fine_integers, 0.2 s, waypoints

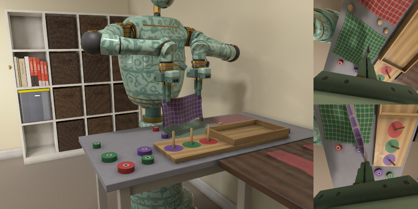R 376 -227 962, 1 0 -100, 100 0 1, 2. L 373 -27 965, -1 -1 -100, 100 0 -1, 2. Base. Camera 1175 -952 1155, -75 63 -20, 64 76 -2
37584,-22688,96230,22181,22147,96,196,37330,-2660,96487,22174,22252,-286,206,0,0,0

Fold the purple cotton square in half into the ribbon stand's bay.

37584,-22688,96232,22175,22152,95,0,37331,-2656,96488,22168,22259,-283,0,-9,-5,-2
